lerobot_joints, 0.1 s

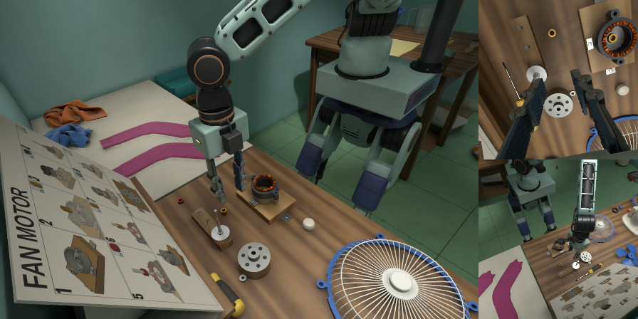R joints -37 52 -52 96 47 58 61, 554 15 911, -1 1 -100, -100 6 1, 41. Torso joints 380. Base. Camera 789 385 1338, -46 -63 -63, -76 65 -10
{"j1.pos": -36.7, "j2.pos": 51.6, "j3.pos": -51.8, "j4.pos": 95.7, "j5.pos": 47.4, "j6.pos": 57.5, "j7.pos": 61.4, "grip.pos": 30, "t1.pos": 379.6, "forward.pos": 0.0, "left.pos": 0.0, "turn_left.pos": 0.0}

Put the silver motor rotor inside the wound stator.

{"j1.pos": -34.1, "j2.pos": 54.2, "j3.pos": -51.2, "j4.pos": 87.4, "j5.pos": 46.6, "j6.pos": 61.1, "j7.pos": 64.4, "grip.pos": 23, "t1.pos": 379.6, "forward.pos": 0.0, "left.pos": 0.0, "turn_left.pos": 0.0}
